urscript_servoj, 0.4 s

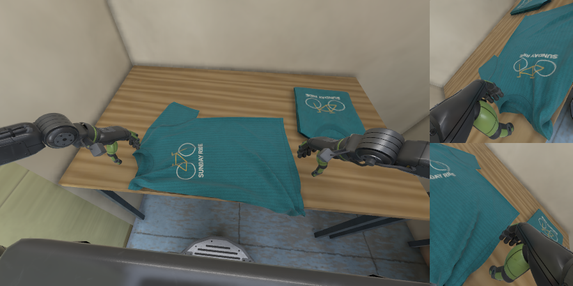R joints 92 73 -115 122 -123 45 -135, 408 -272 112, -13 0 -99, 94 31 -12, 60, tips 15 9 124, 21 84 125, 4 84 125, -12 85 122, -28 87 109. L joints 79 86 -102 118 73 -37 13, 390 339 108, -9 0 -100, -90 43 8, 60, tips 15 -9 124, 21 -84 125, 4 -84 125, -12 -85 122, -28 -87 109. Torso joints 470. Base. Head 6 54. Camera 94 7 629, 58 6 -81, 10 -100 0
servoj([1.6010, 1.2777, -2.0088, 2.1271, -2.1422, 0.7854, -2.3571]) # right
rq_move(95) # right
set_thumb([0.015, 0.009, 0.124]) # right
set_index([0.021, 0.084, 0.125]) # right
set_middle([0.004, 0.084, 0.125]) # right
set_ring([-0.012, 0.085, 0.122]) # right
set_little([-0.028, 0.087, 0.109]) # right
servoj([1.3803, 1.4998, -1.7882, 2.0564, 1.2676, -0.6544, 0.2240]) # left
rq_move(95) # left
set_thumb([0.015, -0.009, 0.124]) # left
set_index([0.021, -0.084, 0.125]) # left
set_middle([0.004, -0.084, 0.125]) # left
set_ring([-0.012, -0.085, 0.122]) # left
set_little([-0.028, -0.087, 0.109]) # left
set_torso([0.470])
set_base([0.000, 0.000, 0.0000])
set_head([0.0981, 0.9501])

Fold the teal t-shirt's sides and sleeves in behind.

servoj([1.5573, 1.0917, -1.9460, 1.9297, -2.2065, 0.7817, -2.2192]) # right
set_little([-0.027, 0.087, 0.109]) # right
servoj([1.4369, 1.3638, -1.8344, 1.9665, 1.0270, -0.6880, 0.6224]) # left
set_middle([0.004, -0.085, 0.125]) # left
set_ring([-0.012, -0.085, 0.121]) # left
set_torso([0.472])
